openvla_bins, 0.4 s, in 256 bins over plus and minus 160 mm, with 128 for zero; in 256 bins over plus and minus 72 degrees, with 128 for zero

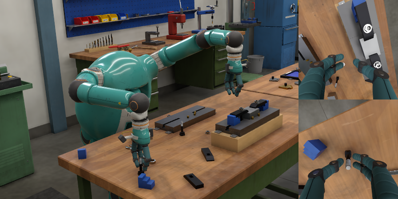R -25 236 1408, 4 96 29, -45 -24 86, 21, tips 0 -20 145, 12 18 147, -12 18 147. L 379 -34 1730, 5 96 28, 35 25 -90, 22, tips 0 20 145, 12 -19 147, -12 -19 147. Base. Camera 665, -5 -96 -28

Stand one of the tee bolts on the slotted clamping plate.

128 128 128 128 128 128 10 128 132 128 128 124 128 128 124 128 128 128 128 128 128 128 45 128 128 128 128 128 128 128 128 128 128 128 128
